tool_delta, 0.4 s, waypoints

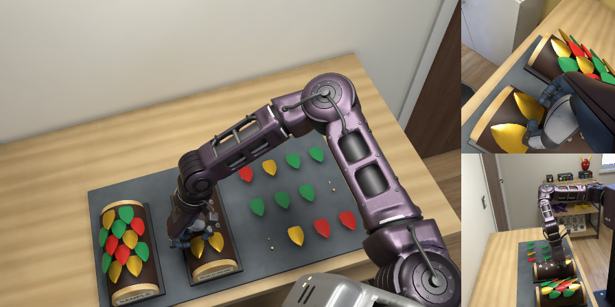R -139 873 360, 35 93 -12, -92 31 -25, 16, tips 14 19 91, 14 58 91, 5 38 54, -9 35 48, -18 34 44. Base. Camera 961, -7 83 55, 100 8 0

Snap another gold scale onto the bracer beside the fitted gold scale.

R497499516500500500485t500503499i501495498m500500500r500499501l500500500 B500500500
